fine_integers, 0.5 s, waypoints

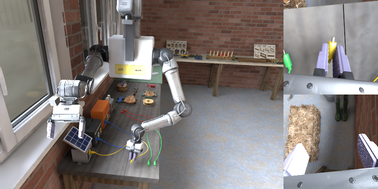R 826 -115 491, 70 12 -71, 18 -98 1, 94. L 442 75 53, 38 -10 -92, -26 -96 0, 13. Base. Camera 1369 198 919, -91 -8 -42, -10 99 3
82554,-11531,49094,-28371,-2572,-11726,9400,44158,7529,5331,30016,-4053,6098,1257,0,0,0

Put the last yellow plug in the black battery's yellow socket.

82517,-11557,49087,-28377,-2572,-11723,9400,31960,-2752,7462,26669,-12147,5393,48,-1,3,2
